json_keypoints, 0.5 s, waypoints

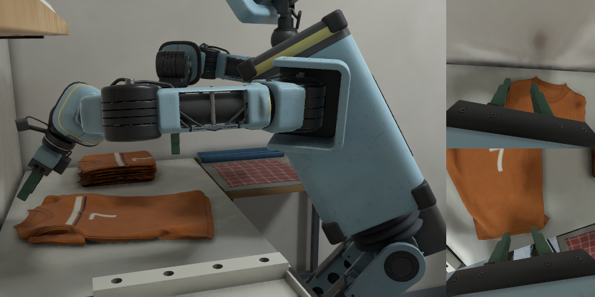R 391 65 972, 0 0 -100, 34 -94 0, 44. L 665 299 912, 54 19 -82, 33 -94 0, 42. Base. Camera -9 1208 1251, 23 -95 -23, -97 -23 -1
{"right": {"points": [390.8, 64.8, 1091.5, 379.8, 94.5, 971.4, 401.4, 34.5, 971.6]}, "left": {"points": [599.2, 276.1, 1010.2, 674.8, 269.5, 912.2, 654.2, 328.2, 912.2]}, "base": [0.0, 0.0, 0.000]}

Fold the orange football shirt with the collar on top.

{"right": {"points": [295.1, 140.6, 990.9, 284.2, 171.2, 871.0, 304.8, 111.0, 870.7]}, "left": {"points": [614.1, 265.8, 956.9, 689.5, 257.9, 858.9, 670.0, 316.9, 858.8]}, "base": [-0.1, 0.0, 0.000]}
